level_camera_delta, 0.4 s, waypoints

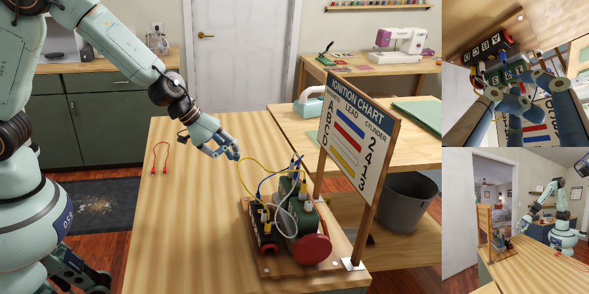R 22 465 750, 63 77 -6, 65 -49 58, 26, tips 0 28 103, 15 9 147, -15 9 147. Base. Camera 1514, 0 50 87, 100 1 0

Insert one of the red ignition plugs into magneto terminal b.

R403538602473473528499t500500500i500500500m500500501 B500500500
